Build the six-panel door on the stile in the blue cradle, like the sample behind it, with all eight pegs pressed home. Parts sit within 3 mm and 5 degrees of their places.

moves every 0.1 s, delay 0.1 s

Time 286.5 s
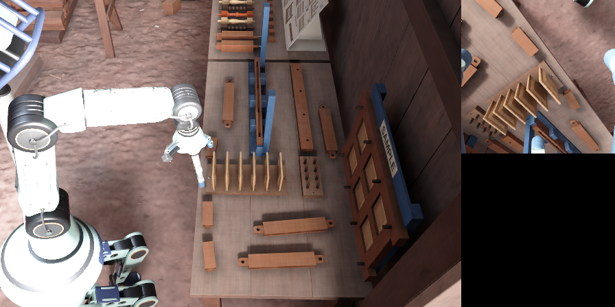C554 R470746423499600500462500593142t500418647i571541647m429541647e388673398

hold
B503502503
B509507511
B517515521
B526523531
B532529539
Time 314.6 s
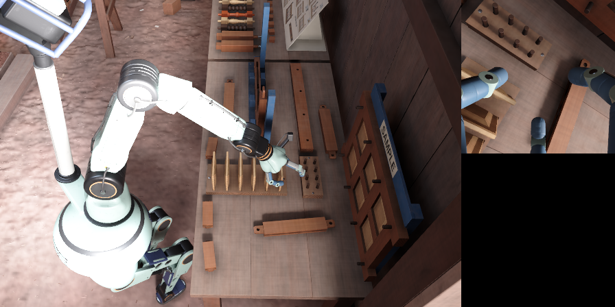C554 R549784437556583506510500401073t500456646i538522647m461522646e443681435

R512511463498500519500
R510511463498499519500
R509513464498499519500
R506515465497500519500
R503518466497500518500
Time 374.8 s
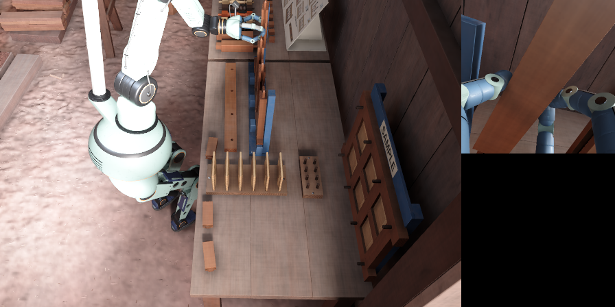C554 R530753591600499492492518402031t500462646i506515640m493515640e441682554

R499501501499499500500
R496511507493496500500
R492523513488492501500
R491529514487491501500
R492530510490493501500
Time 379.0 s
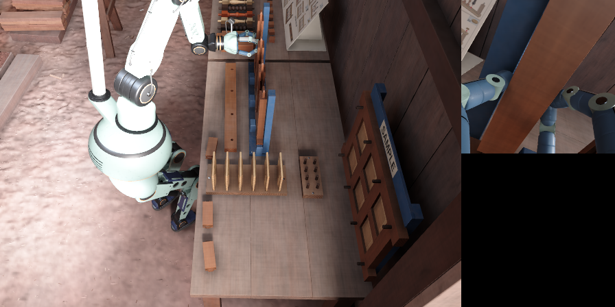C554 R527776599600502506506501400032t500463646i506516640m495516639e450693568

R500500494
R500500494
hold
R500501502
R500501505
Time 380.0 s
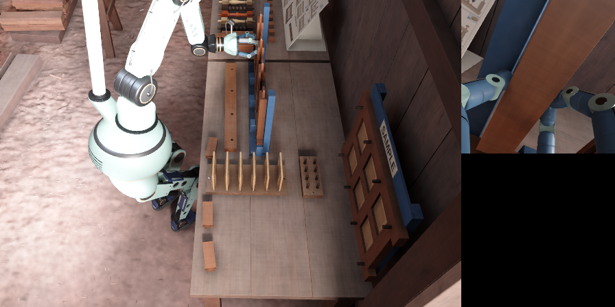C554 R527778598600502506506501400032t500463646i506516640m494516640e451694569

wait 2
R500503499499500499500
R499507498
R499508499499500500500
R500506499
R500503499
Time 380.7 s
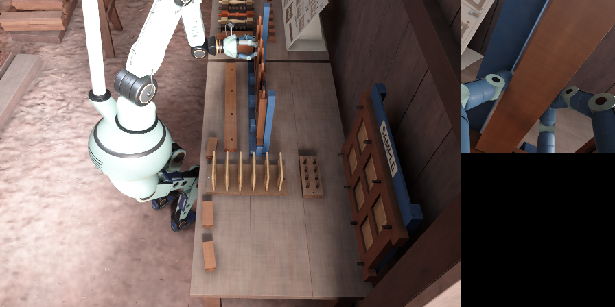C554 R527780598600501506506500400032t500463646i506516640m494516640e452696571

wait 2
Rt500519494i492491494m508491494
R500501500t500499500i499500500m501500500
Rt500498500i502501500m498501500
Rt500496500i504502500m497502500
Rt500490500i517506503m483506503
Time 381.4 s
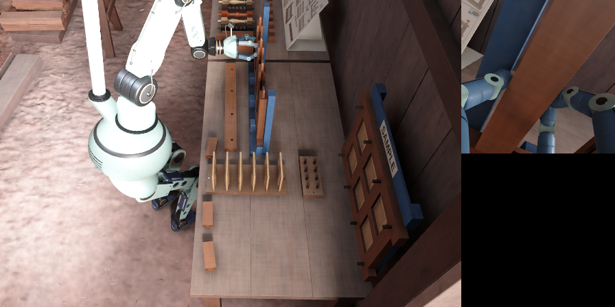C554 R527781598600501506506500400035t500460646i507517640m493517640e452697571

Rt500488500i523506505m477506505
Rt500492500i523504505m476504505
Rt500501500i517501504m483501504
Rt500507500i510500502m490500502
hold
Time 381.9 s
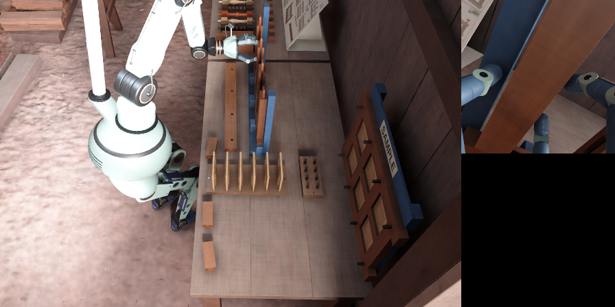C554 R527781598600501506506500400069t500450646i531522645m468522645e452697571

R496500500i503500500m497500500
R489500500
R482500500
R478500500
R480499501
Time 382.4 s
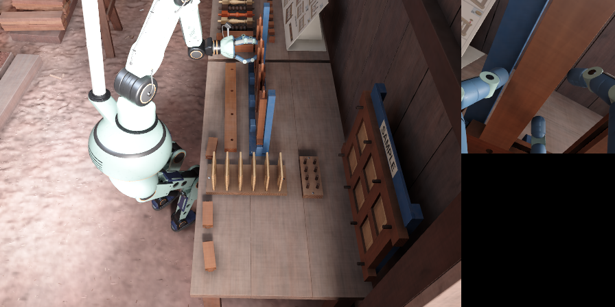C554 R522781598600501506506499400070t500456647i537522646m463522646e451696572

R486500500
R492500500
hold
R499500500
hold
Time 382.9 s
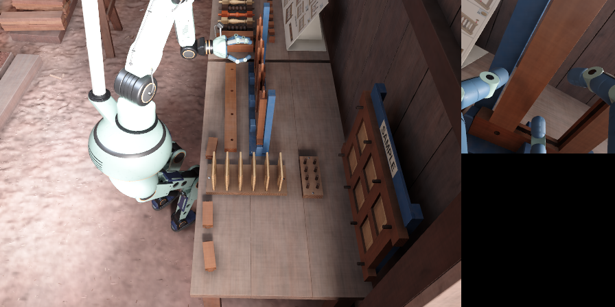C554 R516781598600501506506500400071t500456647i537522646m463522646e447696573

hold
R499500495503503499500t500512500i490494500m510494500
R497499489506507497500
R495497484509510496500t500512500i490494500m510494500
R495497480511512495500t500512500i490494500m510494500
R495497477512513494500t500508500
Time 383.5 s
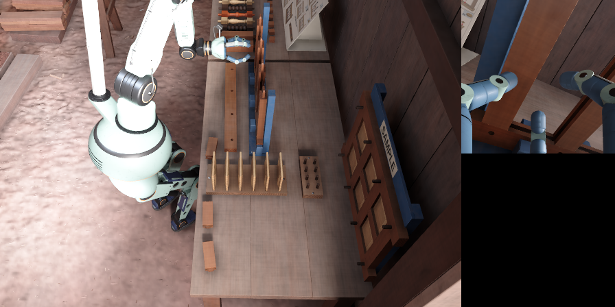C554 R514780593600498497497508400050t500468647i528517646m471517646e447697575

R495497477512514494500t500508497i490494496m510494496
R495496476512514493500t500504500i497498500m503498500
R495497476512514493500t500508497i491495496m509495496
R496497476512514493500t500517492i480489489m520488489
R496497477512513493500t500502499i497498499m503498499
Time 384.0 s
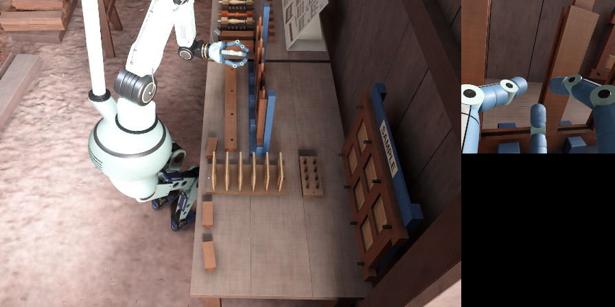C554 R512778579595490471475531408027t500479646i519511645m481511645e448700578

R496498477511513493500t500508497i490494495m510494495
R496498476511513493500t500489506i512507507m488507507
R497498476512514492500
R497498477511514492500t500491504
R497499477511513492500
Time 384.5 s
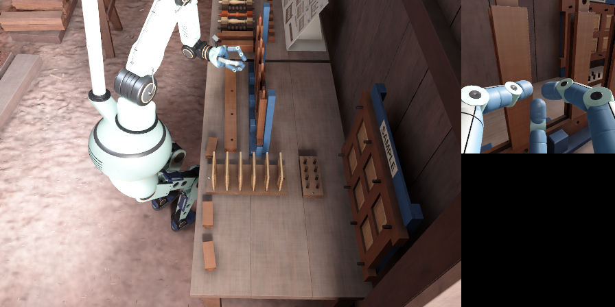C554 R509776566583487446461555426018t500482645i514508644m486508644e450701577

R497499476511513492500
R497499477511513493500
R497499478511513493500
R497499478511513492500
R497499478511514492500
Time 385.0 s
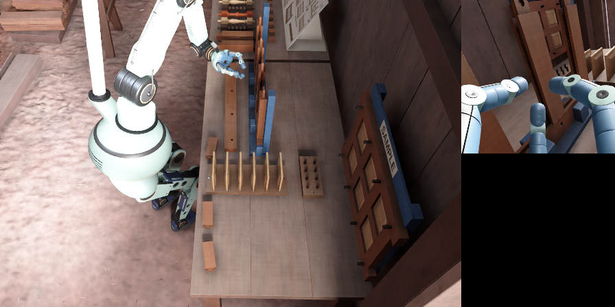C554 R507776552566490425455574450028t500478646i519511646m481511646e453700574

R497499478512514492500
R498498479512513492500
R498498478511513493500
R498499479511513493500
R498498480512512492500
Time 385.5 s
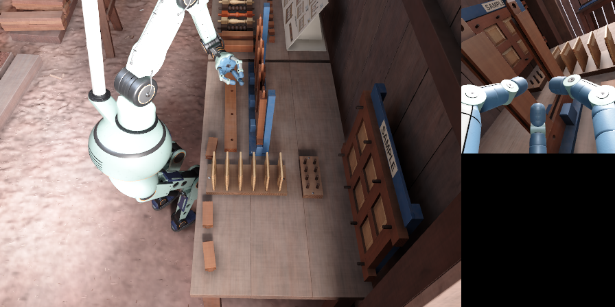C554 R505775540544500410458588479028t500478646i519511646m481511646e456696568

R499498479512512492500
R499497479512513493500
R499498480512513493500
R499498480512512492500
R498497479512512492500
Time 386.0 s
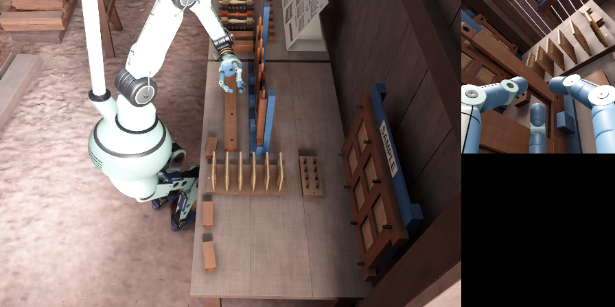C554 R504775528522516404470595509028t500478646i519511646m481511646e455691558

R498497479512513493500
R499497479512513493500
R499497480511512492500
R498497479511512492500
R497497479512513492500
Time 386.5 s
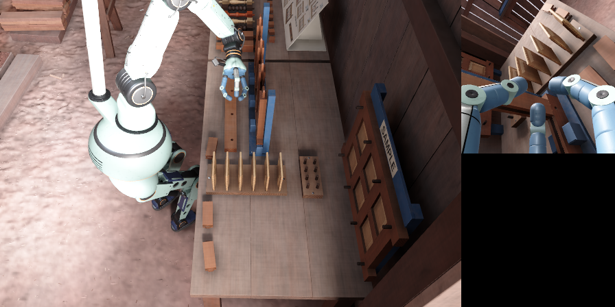C554 R503774517503536407489593535028t500478646i519511646m481511646e452684548

R497497479512513493500
R496497480511513493500
R496498480510513492500
R495498479511513492500
R495498479511513492500
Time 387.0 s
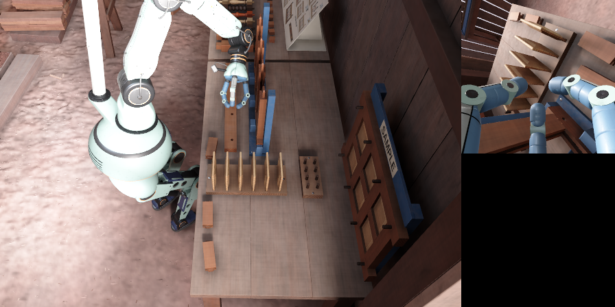C554 R500773506488555418513583554028t500478646i519511646m481511646e446679539

R494498479510514493500
R494499479510514493500
R493500480510514493500
R492500480509514493500
R492500480509515493500
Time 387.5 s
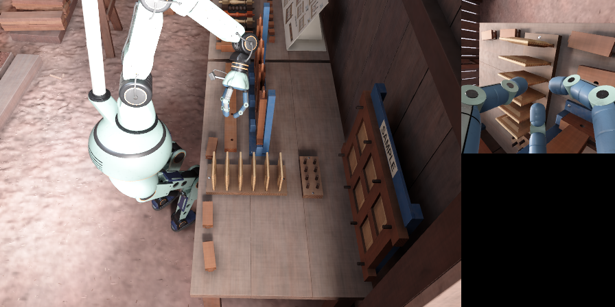C554 R497773495477573435539568562028t500478646i519511646m481511646e441676533

R493501481509515493500
R493502482509514493500
R492502482509514493500
R492502482509515493500
R493502481508515493500
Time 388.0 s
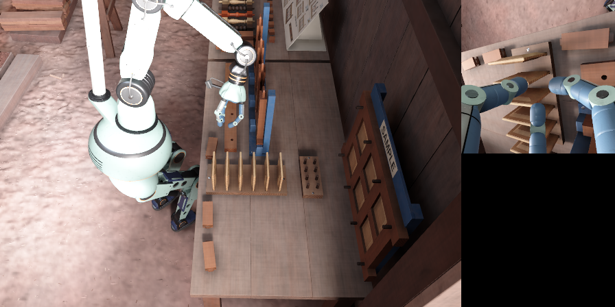C554 R492775485473586457564550558028t500478646i519511646m481511646e437675530

R494503482507515492500
R494502481507515491500
R495502481508514491500
R495502480507514491500
R495502480507515491500
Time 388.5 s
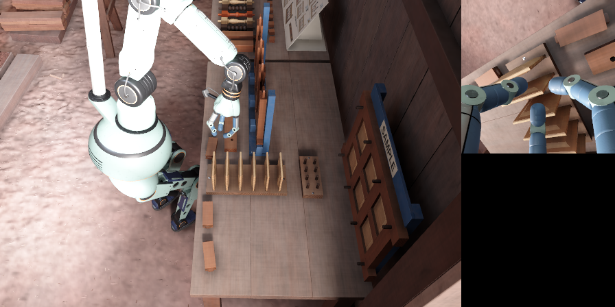C554 R489776476477595478585530543028t500478646i519511646m481511646e437674527

R495502479506515491500
R495502478505515490500
R494503477505515490500
R494503476505514490500
R494504477504514490500
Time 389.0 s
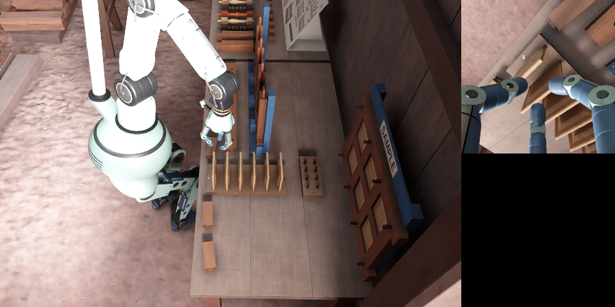C554 R487778464491599494598510519028t500478646i519511646m481511646e437674522

R496503485502509494500
hold
hold
hold
R498509494501503497500
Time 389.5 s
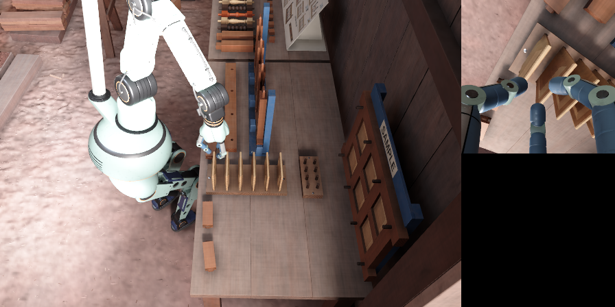C554 R486779458500600499600500506028t500478646i519511646m481511646e438674519

R497517489501506495500
R497519491501505497500
R499516497
R500509500
hold
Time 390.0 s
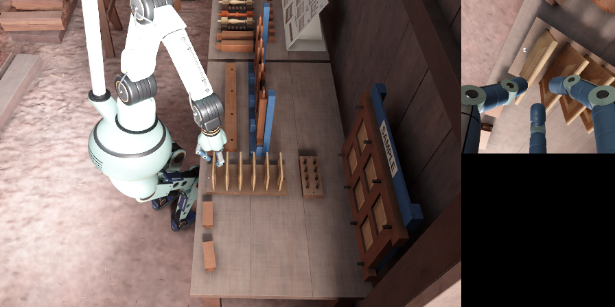C554 R485786455504600500600496500028t500478646i519511646m481511646e440675514

hold
R500506500
R500512500
R500515499500501500500
R500516499
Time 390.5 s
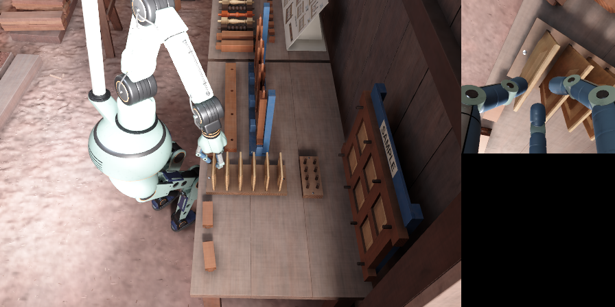C554 R485789455504600500600496500028t500478646i519511646m481511646e442676513

R500513500
R500509501
hold
R500501500
Rt500505500i496498500m504498500
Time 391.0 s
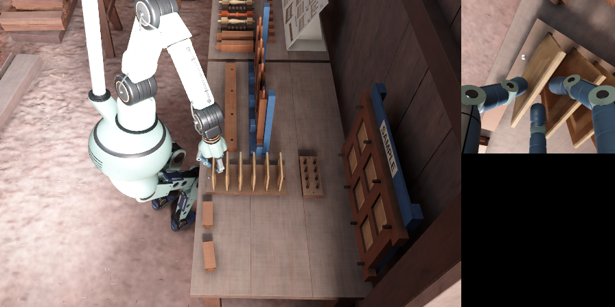C554 R485795455504600500600496499028t500478646i519511646m481511646e444677511

Rt500511500i491495500m509495500
Rm509495500
Rt500507497i491495496m509495496
Rt500516490i479488486m521488485
Rt500526482i471482474m530482474
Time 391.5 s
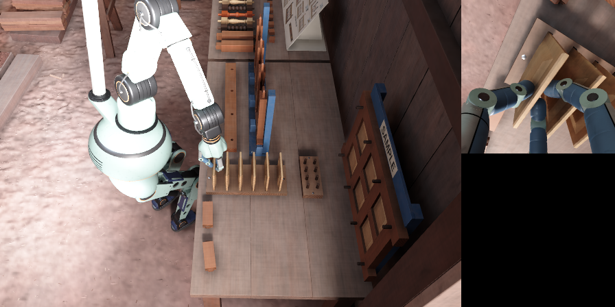C554 R485795455504600500600496499011t500487647i511508646m488507646e444677511

Rt500527482i474482476m527482476
Rt500527482i475482476m526482476
Ri474482476
hold
Ri474482475m526482475
hold
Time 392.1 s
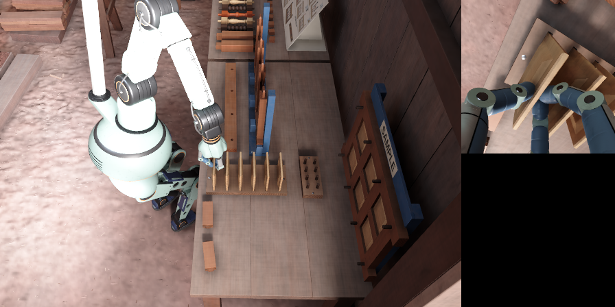C554 R485795455504600500600496499002t500488645i505506642m495506642e444677511

hold
R500488500
R501475501
R503463508500500501500
R507458517
R511459526501500502500
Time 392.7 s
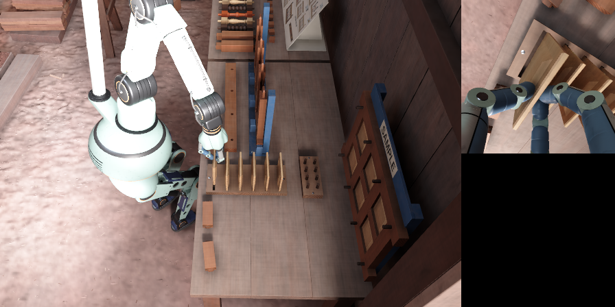C554 R486783457503600500600497499002t500488645i505506642m495506642e440675515

R513462532501500502500
R515465534
R517466535500500501500
R519466534
R521467533501500500500
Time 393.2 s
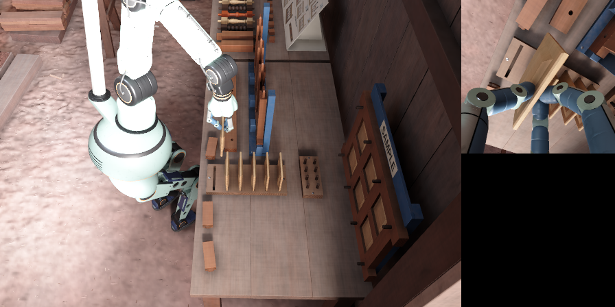C554 R494763475501600499600499499002t500488645i505506642m495506642e431673528

R523468532
R525468532502500500500
R526468532
R524469532
R520469535
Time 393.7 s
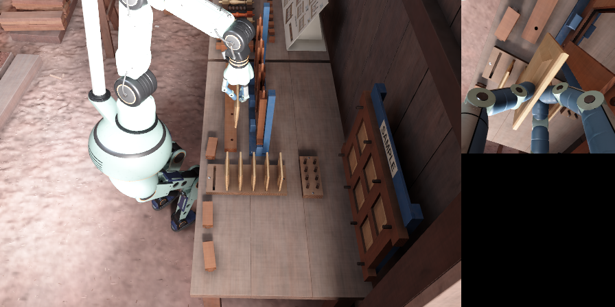C554 R506745492500600500600500499002t500488645i505506642m495506642e428672530

R515468537501500499500
R510467537500500497500
R508467537499500496500
R512474530499500496500
R518481522500500497500
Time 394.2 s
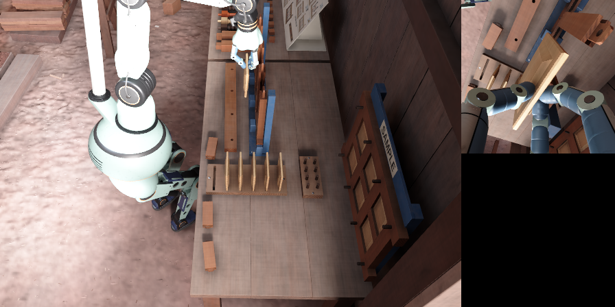C554 R513728512505600499600495499002t500488645i505506642m495506642e426672532

R520490511501500498500
R517498503
R509500500
hold
hold
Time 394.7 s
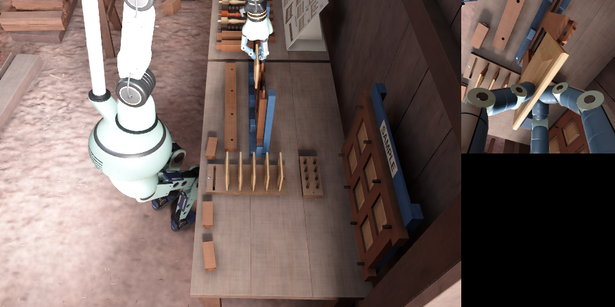C554 R521724516507600499600493499002t500488645i505506642m495506642e431673531

hold
R504502498501500500500
R508504496
R511503497501501501500
R511501499
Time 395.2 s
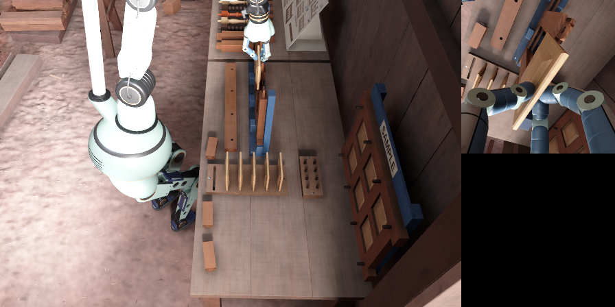C554 R523725515507600500600493499002t500488645i505506642m495506642e433673530

R509501500500500500500
R507502499
R505502498501500500500
R503502497503500500500
R501503496504500499500
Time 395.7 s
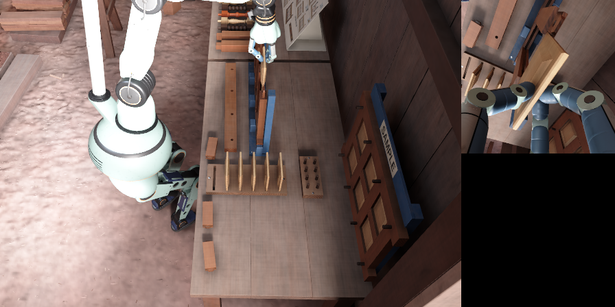C554 R527726515506600502600494498002t500488645i505506642m495506642e438675529

R500504496503500499500
R499505497
R500506499
R500506503497500500500
R500506506495500500500
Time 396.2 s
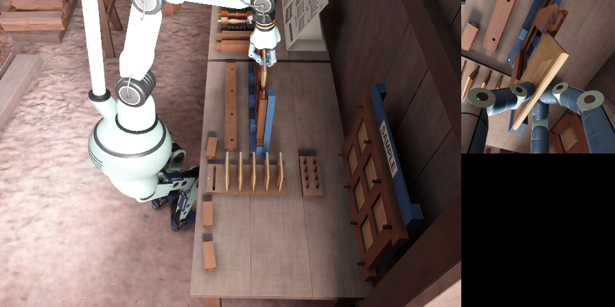C554 R528729514507600505600493498002t500488645i505506642m495506642e438675529

R500504505
hold
hold
hold
R499510500
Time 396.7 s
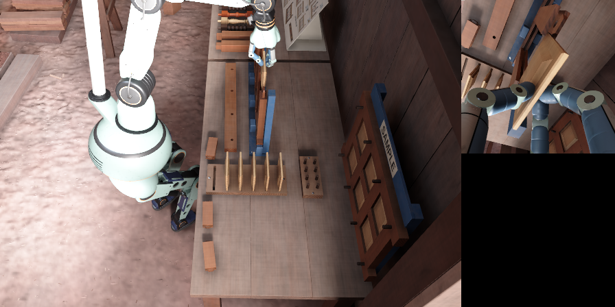C554 R528731515507600501600493498002t500488645i505506642m495506642e437675529

R499521500500500501500
R500532500
R500540500
R500543500
R499544500499500500500
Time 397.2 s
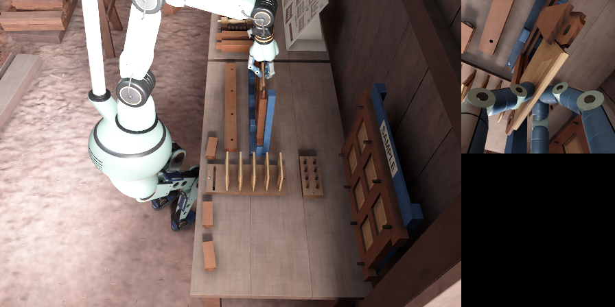C554 R527746515506600501600494498002t500488645i505506642m495506642e438675530

R499543500
R500543500
R500543500
R499542500
R499537500
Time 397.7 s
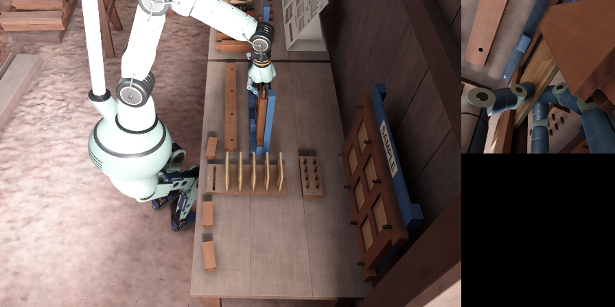C554 R527770515506600500600494498002t500488645i505506642m495506642e442676529

R500531500
R500523500
R499515500
R499507500
hold
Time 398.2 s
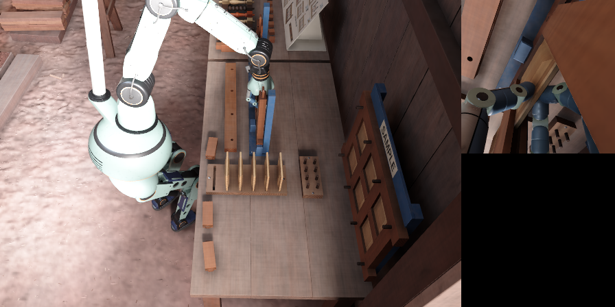C554 R527784515506600500600494498002t500488645i505506642m495506642e448678529

hold
R500500500t500521487i479486483m520486483
Rt500507496i492495495m508495495
Rt500499500i501500500m499500500
Rt500497500i503501500m497501500
Rt500496500i503502500m497502500
hold
Ri502501500m498501500
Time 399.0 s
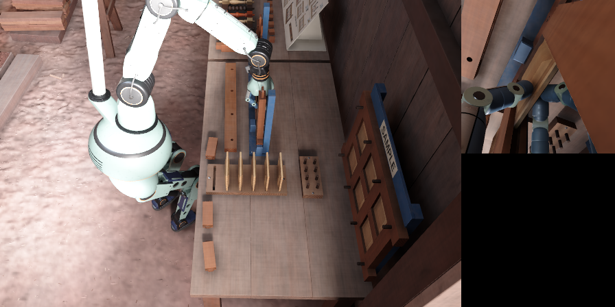C554 R527784515506600500600494498009t500485645i508508643m493508643e448678529

hold
R500498500
R500489500
R500479500
R500468500t500499500i502500501m498500501
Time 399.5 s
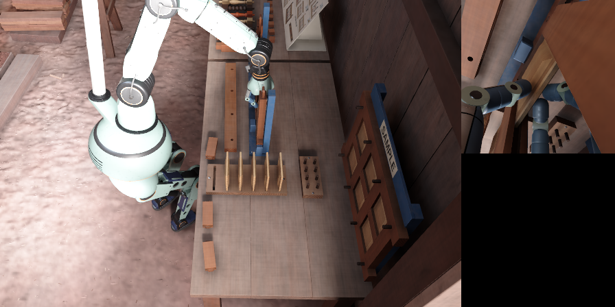C554 R527782515506600500600494498012t500483645i510509643m491509643e447678529

R501461500t500498501i505501502m495501502
R500457500t500497501i506501503m494501503
R500458500i505501503m494501503
R500463500i504501502
R501469500m497501501
